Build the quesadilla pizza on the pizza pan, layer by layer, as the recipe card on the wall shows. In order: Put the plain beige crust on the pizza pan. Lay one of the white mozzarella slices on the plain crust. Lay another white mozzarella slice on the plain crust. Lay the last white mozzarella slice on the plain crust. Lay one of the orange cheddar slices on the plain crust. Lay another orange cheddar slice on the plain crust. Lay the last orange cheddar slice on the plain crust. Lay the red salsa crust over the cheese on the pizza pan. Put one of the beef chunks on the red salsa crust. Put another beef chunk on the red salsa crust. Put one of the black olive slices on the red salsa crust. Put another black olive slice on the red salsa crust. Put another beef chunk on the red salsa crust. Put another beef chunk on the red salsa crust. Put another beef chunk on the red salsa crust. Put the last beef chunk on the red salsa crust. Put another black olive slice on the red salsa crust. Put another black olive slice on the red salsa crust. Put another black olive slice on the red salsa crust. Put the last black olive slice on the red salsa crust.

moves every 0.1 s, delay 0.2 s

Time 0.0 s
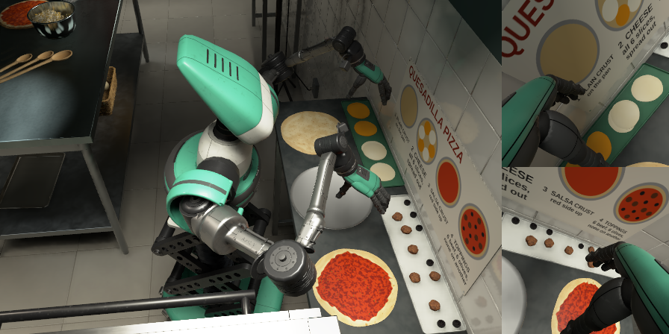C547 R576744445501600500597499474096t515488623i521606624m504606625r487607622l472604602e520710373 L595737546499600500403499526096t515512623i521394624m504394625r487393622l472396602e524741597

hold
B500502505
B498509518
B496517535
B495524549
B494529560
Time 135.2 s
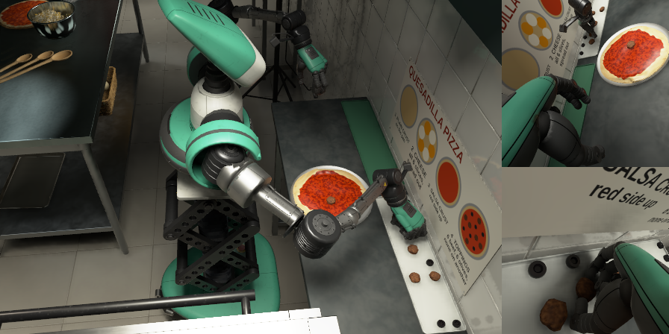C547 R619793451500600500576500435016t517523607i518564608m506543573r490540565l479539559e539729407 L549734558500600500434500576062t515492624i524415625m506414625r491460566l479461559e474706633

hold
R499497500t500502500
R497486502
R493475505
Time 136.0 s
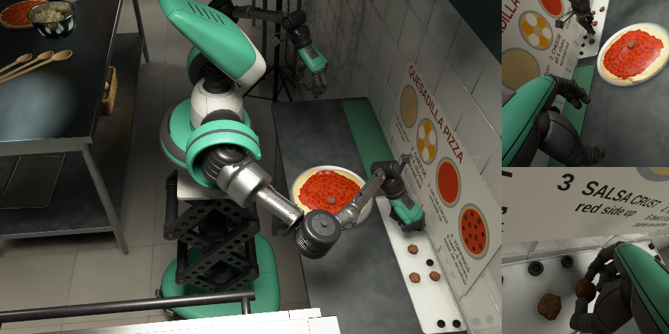C547 R615785454501600500576500435014t517525607i518563608m506543569r490540561l479540556e539727406 L549734558500600500434500576062t515492624i524415625m506414625r491460566l479461559e474706633

R454501534e505504509
R455501534l500500499e506507512
R455501534e508510516
R454501535e509511520
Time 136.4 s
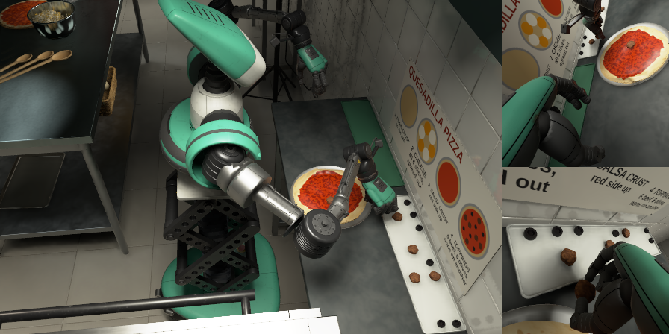C547 R596783468501600500576499435013t517525607i518563608m506543569r490540561l479540556e540728407 L549734558500600500434500576062t515492624i524415625m506414625r491460566l479461559e474706633

R454501535r500501500e512506524
R456502535e516495528
R459508531499500502500e518489530
R466512525e516487529
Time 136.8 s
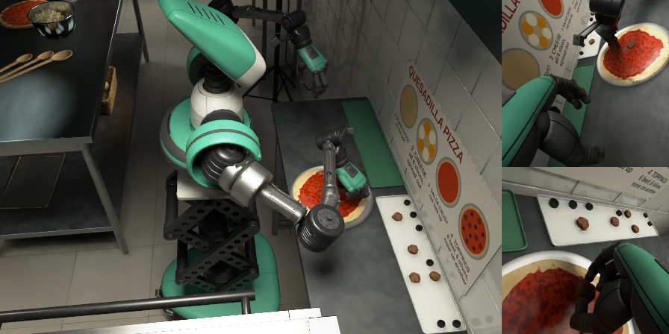C547 R578783482501600500576499435013t517525607i518563608m506543569r490541561l478540555e543732415 L549734558500600500434500576062t515492624i524415625m506414625r491460566l479461559e474706633

R479517516e512488521
R491518507e507492512
R497512501e502497504
hold
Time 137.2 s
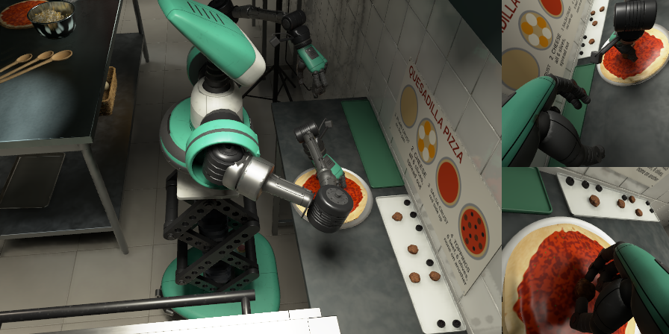C547 R564787493500600500576500435013t517525607i518563608m506543569r490541561l478540555e550727426 L548734558500600500434500576062t515492624i524415625m506414625r491460566l479461559e474706633

hold
hold
R501499500l501500500
R501498500t500500499i500500499m500500501r500500501l501500501e502493501
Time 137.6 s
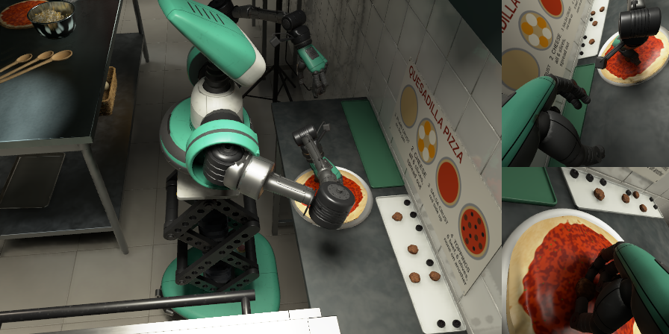C547 R563790493500600500576500435013t517525607i518563608m506543569r490541561l478540555e550726427 L549734558500600500434500576062t515492624i524415625m506414625r491460566l479461559e474706633

R500498500t499497500i499506500m500500502r500500502l501499503e504489502
R500496500t499496500i499509500m500500505r500501503l500499504e504487502
R501487497i499509499r500500502e503479499
R504477492t500498500i499505499r500500502e502466494
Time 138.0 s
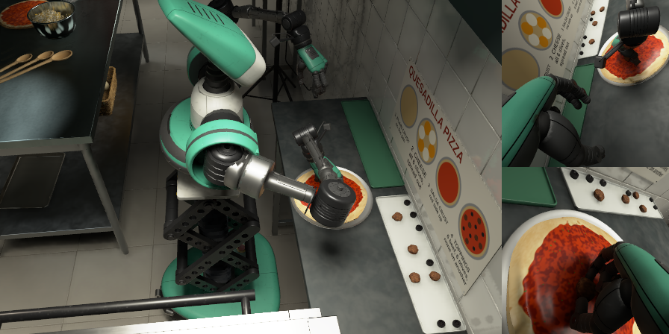C547 R563790493500600500576500435015t517524606i517565608m506543570r490541562l479539556e551724428 L549734558500600500434500576062t515492624i524415625m506414625r491460566l479461559e474706633

R511479476500502499500e496466479
R520487461501504499500r500499501e487477463
R524494453502505499500r500499501e480487456
R526498450501505498500
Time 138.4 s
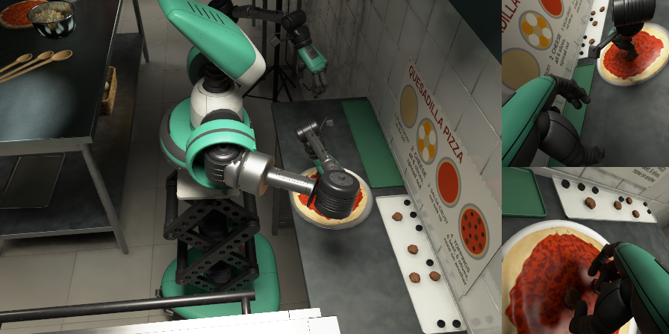C547 R566783489501600500576500435023t516521607i516573607m506543574r490541565l478539559e551712424 L548734558500600500434500576062t515492624i524415625m506414625r491460566l479461559e474706633

R526500450501506498500
R526501451501506498500
R525501451501506498500
R525501451501505498500
